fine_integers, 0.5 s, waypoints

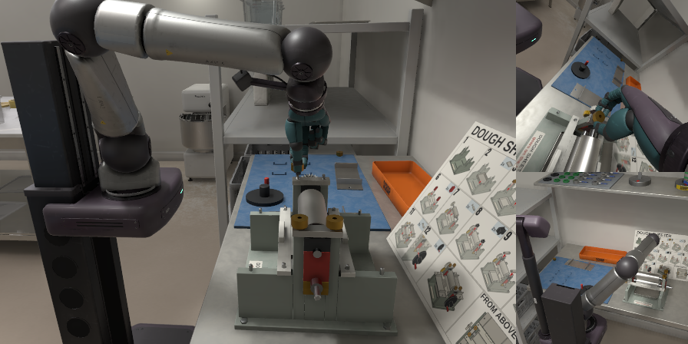R 463 -141 199, 0 0 -100, 8 100 0, 16, tips 15 32 124, 24 64 125, 6 62 124, -10 43 56, -22 42 51. Base. Camera 450 -843 439, -9 94 -34, 100 8 -2
46266,-14130,19941,1181,31377,-47,1638,1503,3160,12399,2427,6412,12525,554,6185,12410,-1003,4316,5574,-2170,4172,5099,0,0,0

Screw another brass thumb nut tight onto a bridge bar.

46266,-14130,18941,1196,31306,-176,154,1642,4087,12137,2307,5739,12337,597,5911,12296,-996,4278,5566,-2099,4083,5183,-3,26,4
